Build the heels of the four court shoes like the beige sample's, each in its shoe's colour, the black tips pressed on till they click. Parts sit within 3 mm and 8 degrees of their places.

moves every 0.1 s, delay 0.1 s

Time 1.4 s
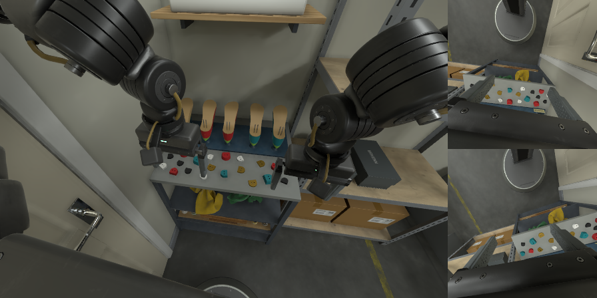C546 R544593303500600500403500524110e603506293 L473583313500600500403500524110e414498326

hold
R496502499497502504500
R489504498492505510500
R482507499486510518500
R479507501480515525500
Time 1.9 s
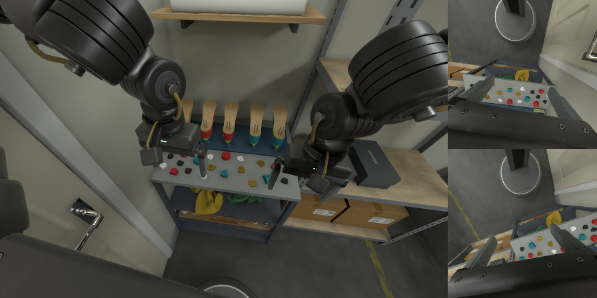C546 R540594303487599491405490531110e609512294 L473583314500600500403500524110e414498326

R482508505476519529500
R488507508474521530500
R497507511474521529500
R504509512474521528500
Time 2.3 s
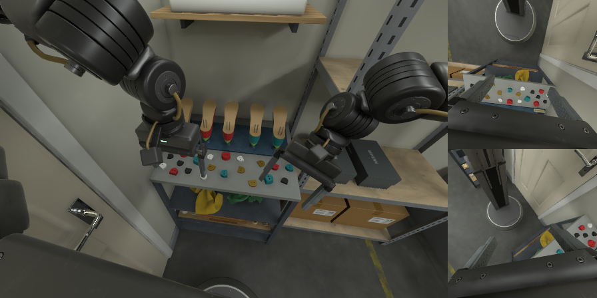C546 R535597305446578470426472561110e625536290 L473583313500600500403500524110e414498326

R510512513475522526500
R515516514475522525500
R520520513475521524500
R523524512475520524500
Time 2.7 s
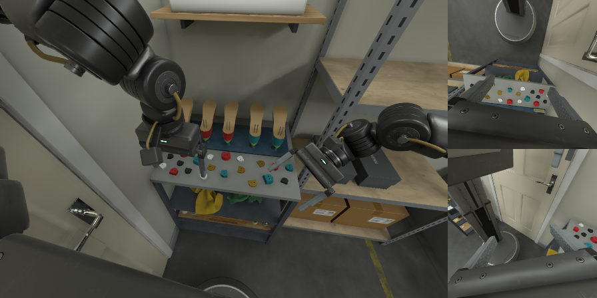C546 R541603311415542469457477588110e638561278 L473583314500600500403500524110e414498326

R524528509476519523500
R523532506477518523500
R522537502477518524500
R521540498477519524500
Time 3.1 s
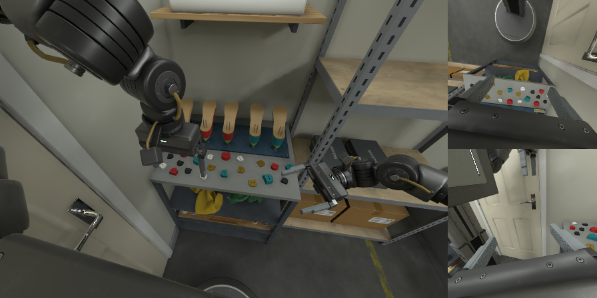C546 R550615314401505485485499599110e642584262 L473583314500600500403500524110e414498326

R519544494477519525500
R517547489477519526500
R513550483478520526500
R510553478478521525500
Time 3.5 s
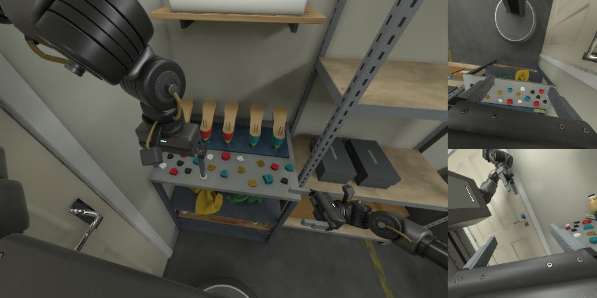C546 R557633310406470515506528596110e636609241 L473583313500600500403500524110e414498326

R508552473479521524500
R506551469480521524500
R504549465482521522500
R502548461482520520500
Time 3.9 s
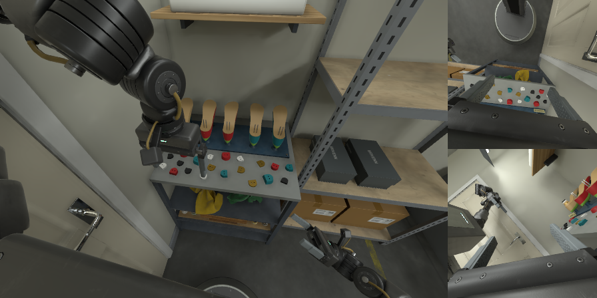C546 R561654298427452549518556581110e618630214 L473583314500600500403500524110e414498326

R500544458483520518500
R498542455483520517500
R496540452484520516500
R495537450484520515500
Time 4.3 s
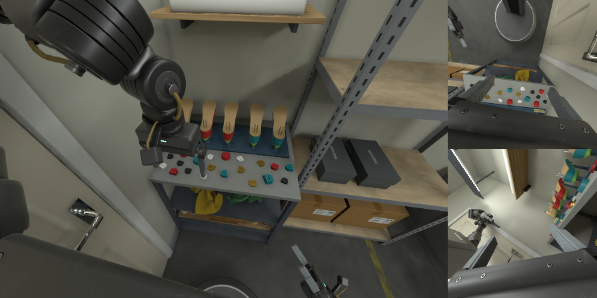C546 R561671280455453576521577560110e595636190 L473583314500600500403500524110e414498326

R494533448485519513500
R493532445485519512500
R492528445485518511500
R491525443485518510500
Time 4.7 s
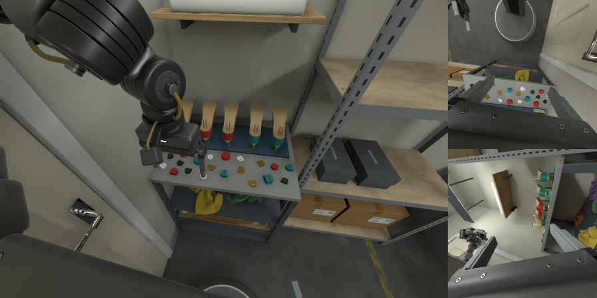C546 R559684258484465592520591537110e573634172 L473583314500600500403500524110e414498326

R490521441485518509500
R489519439485517507500
R489514446488515506500
R491510456490512505500
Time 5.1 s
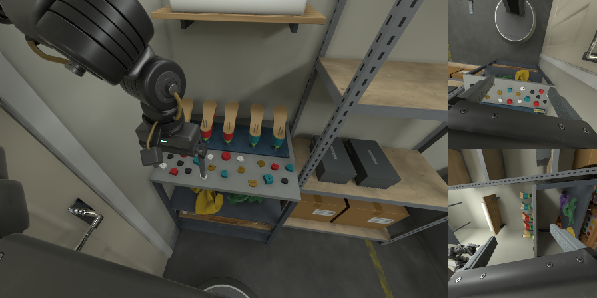C546 R555692234508484598516598514110e553625161 L473583314500600500403500524110e414498326

R495505474494507503500
R498502489497503501500
hold
hold
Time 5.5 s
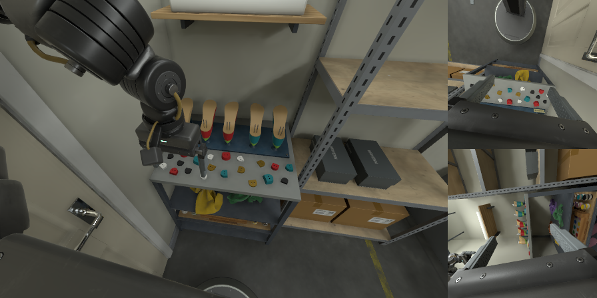C546 R553693227515490598514599508110e548623158 L473583314500600500403500524110e414498326

hold
hold
hold
R500500500 B500500498
B499500493
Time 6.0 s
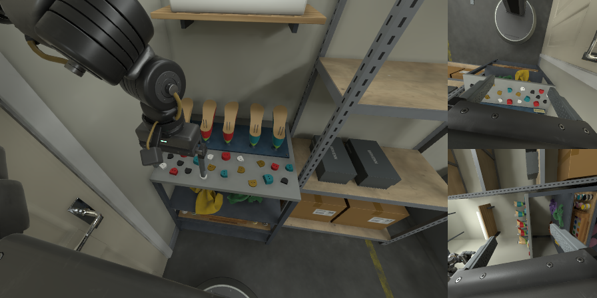C546 R553693228515490598514599508110e548623158 L473583314500600500403500524110e414498326

B499500486
B498500478
B497500471
L501500500 B496500464
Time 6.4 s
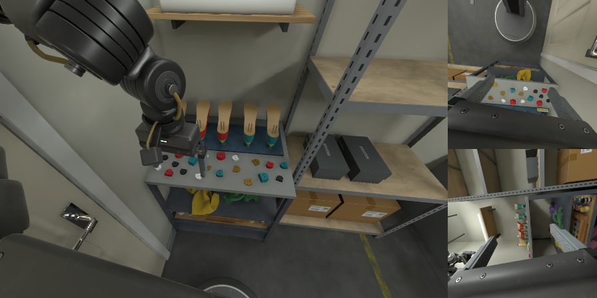C546 R553693228515490598514599508110e548623158 L473583313500600500403500524110e414498326

R500500499 B496500458
B496500452
B495500446
B495500440
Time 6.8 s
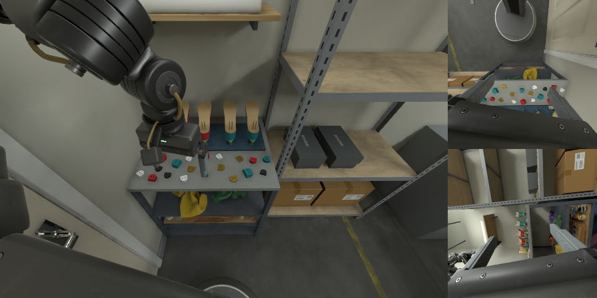C546 R553693227515490598514599508110e548623158 L473583314500600500403500524110e414498326

B494500435
B493500431
L501500500 B493501427
B493501424
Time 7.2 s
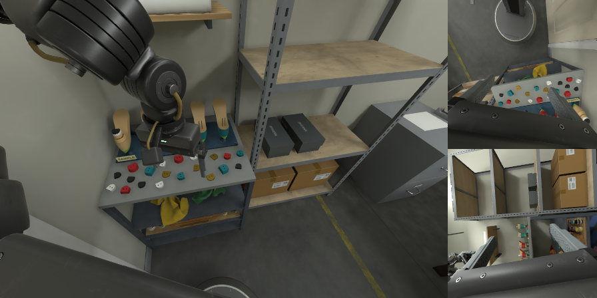C546 R553693227515490598514599508110e548623158 L473583314500600500403500524110e414498326

R500500500500501500500 B493501420
B492501418
B492501418
L500499499 B492501415
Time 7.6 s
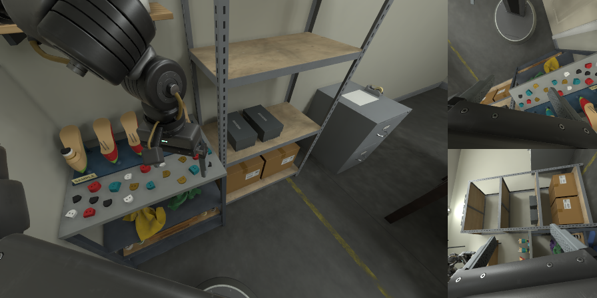C546 R553693227516490598514599508110e547623158 L474584314500600500403500524110e414498326

B492501414
B492501415
B492501416
B492501417
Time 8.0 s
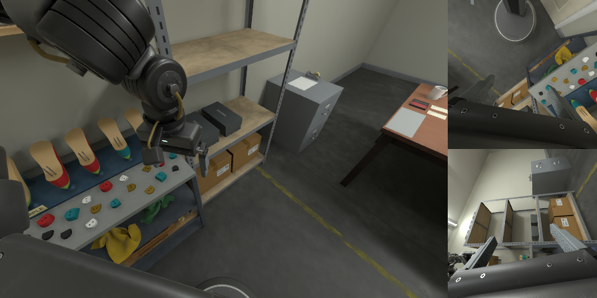C546 R553693227516490598514599508110e547623158 L474583314500600500403500524110e414498326

B493501420
B493501422
B493501427
B493501430
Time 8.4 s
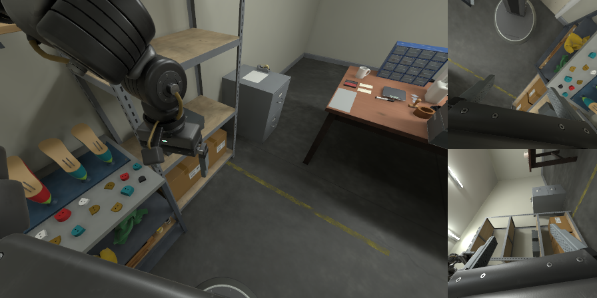C546 R553693227516490598514599508110e547623158 L474583314500600500403500524110e414498326

B494501434
B495501439
B495501445
B495501449
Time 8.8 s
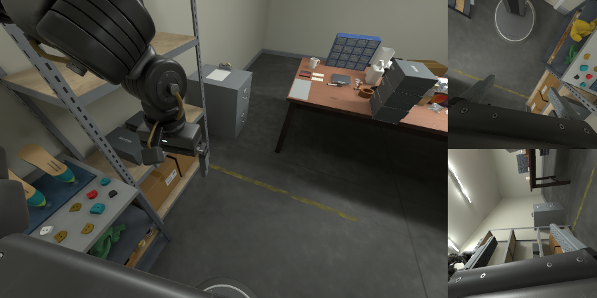C546 R553693227516490598514599508110e547623158 L474583314500600500403500524110e414498326

L499500500 B496501455
B497501463
B498501469
B498501475
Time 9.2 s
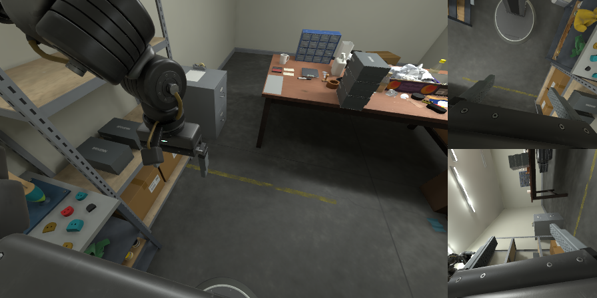C546 R553693228516490598514599508110e547623159 L473583314500600500403500524110e414498326

R500500501500499500500 B498501482
L499500500 B499501489
L499500499 B501501497
B503501504
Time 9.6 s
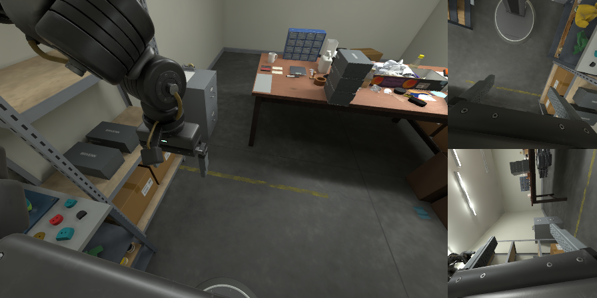C546 R553693228515490598514599508110e548623159 L473583314500600500403500524110e414498327

B506501512
B510501519
B515501525
B519501530
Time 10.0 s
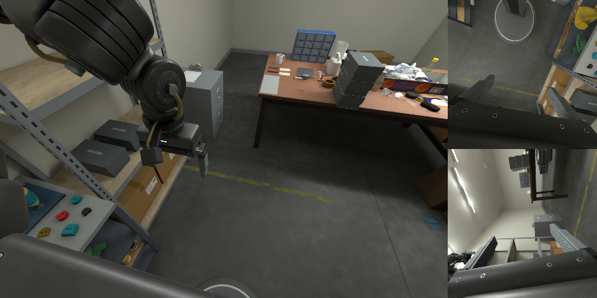C546 R553693228515489598514599508110e548623159 L473583314500600500403500524110e414498327

B523501537
L499500501 B525501541
B529501548
L499500500 B532502555
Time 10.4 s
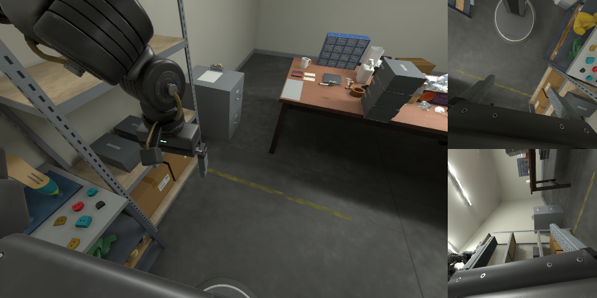C546 R553693228515490598514599508110e548623159 L473583313500600500403500524110e414498326

B534502561
B537502564
B540502568
B542503574
